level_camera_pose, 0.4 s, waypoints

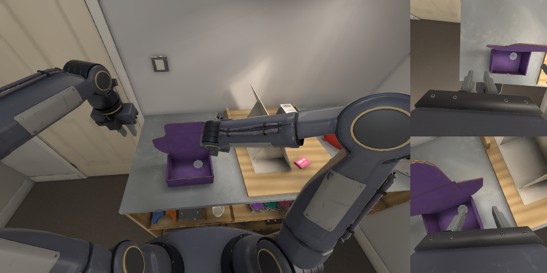R 45 520 402, 8 88 47, 98 0 -18, 62. L -267 389 370, -1 99 17, 100 0 8, 24. Base. Head -4 48. Camera 717, 0 74 67, 100 0 0
R511630351508588547598500482062 L433597342499599517600500508024 B500500500 E500500

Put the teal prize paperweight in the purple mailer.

R538603341509588546598500481062
